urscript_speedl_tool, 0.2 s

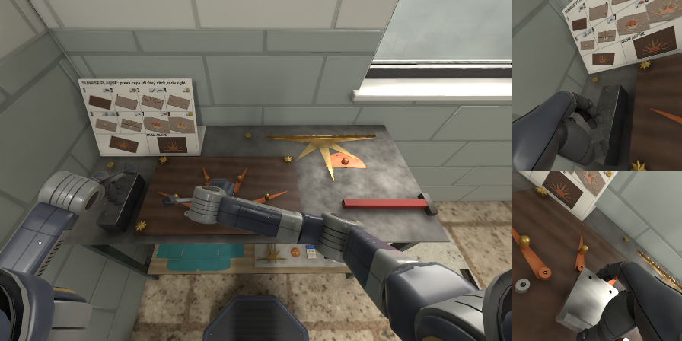R -118 614 330, 0 100 1, 1 -1 100, 89, tips 14 -3 125, 24 100 125, 7 101 125, -10 42 56, -22 42 51. L -405 538 308, -3 100 4, 61 5 -79, 25, tips 15 -27 124, 24 -67 125, 7 -67 125, -10 -41 66, -22 -39 59. Base. Head 0 53. Camera 680, 0 80 60, 100 0 0

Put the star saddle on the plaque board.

speedl(in_tool([0.003, 0.003, 0.013, 0.14, 0.04, 0.04]), a=5) # right
rq_move(59) # right
set_thumb([0.000, 0.000, 0.000]) # right
set_index([0.000, 0.000, 0.000]) # right
set_middle([0.000, 0.000, 0.000]) # right
set_ring([0.000, 0.000, 0.000]) # right
set_little([0.000, 0.000, 0.000]) # right
speedl(in_tool([0.000, 0.000, 0.000, 0.00, 0.00, 0.00]), a=5) # left
rq_move(189) # left
set_thumb([0.000, 0.000, 0.000]) # left
set_index([0.000, 0.000, 0.000]) # left
set_middle([0.000, 0.000, 0.000]) # left
set_ring([0.000, 0.000, 0.000]) # left
set_little([0.000, 0.000, 0.000]) # left
set_base([0.000, 0.000, 0.00])
set_head([0.00, 0.00])
